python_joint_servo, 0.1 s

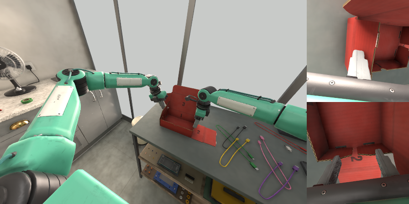R joints 96 13 -102 73 100 -79 -31, 672 -1 75, 1 5 -100, 100 1 1, 67. L joints 105 46 -111 90 113 -59 32, 674 225 116, 15 -37 -92, -11 -93 36, 0. Torso joints 558. Base. Camera 132 40 548, 74 36 -56, 44 -90 0
right.servo_j([1.676, 0.220, -1.780, 1.278, 1.738, -1.370, -0.543])
right.gripper.move(0.067)
left.servo_j([1.841, 0.805, -1.944, 1.570, 1.975, -1.035, 0.552])
left.gripper.move(0.000)
torso.move(0.558)
base.move(0.000, 0.000, 0.000)

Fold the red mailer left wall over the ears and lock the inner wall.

right.servo_j([1.661, 0.213, -1.784, 1.259, 1.743, -1.371, -0.559])
right.gripper.move(0.068)
left.servo_j([1.843, 0.789, -1.947, 1.569, 1.952, -1.018, 0.567])
left.gripper.move(0.014)
